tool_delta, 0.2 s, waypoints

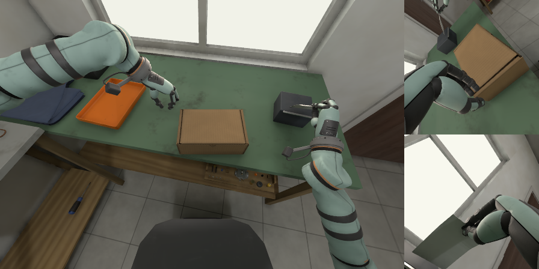R 335 330 297, 26 40 88, 12 -91 39, 0, tips 12 36 103, 18 42 105, 2 44 105. L -116 352 325, -11 99 3, -99 -11 -7, 13, tips 13 -27 104, 18 -52 105, 3 -52 105. Base. Head 0 45. Camera 1263, 0 85 52, 100 0 0

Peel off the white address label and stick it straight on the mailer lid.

R540501503494511496501t506530481i497476485m502488493 L501500500500500500501t500500500i501500499m500500500 B500500500
